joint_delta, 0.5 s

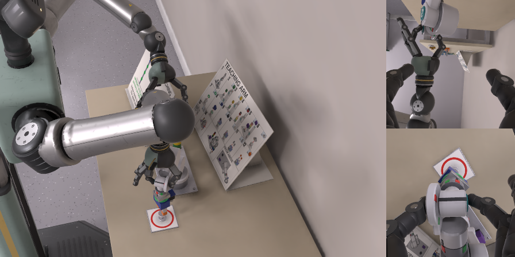R joints 118 26 -128 130 -61 5 38, 386 -157 204, -1 -9 -100, -86 51 -4, 42, tips 0 -32 144, 23 78 145, 0 28 146, -23 89 140. L joints 102 61 -118 119 -16 30 -22, 467 64 320, -2 -88 -47, 100 -2 0, 94, tips 0 57 145, 23 -102 129, 0 -55 147, -23 -98 133. Torso joints 701. Base. Camera 171 -1122 1432, 22 67 -71, 96 -28 3

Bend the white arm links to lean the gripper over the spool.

R500497500501498498503521t500489501i500514492m500514500r500507495 L500500500500500500500501t500500500i500500500m500500500r500497497 B500500500
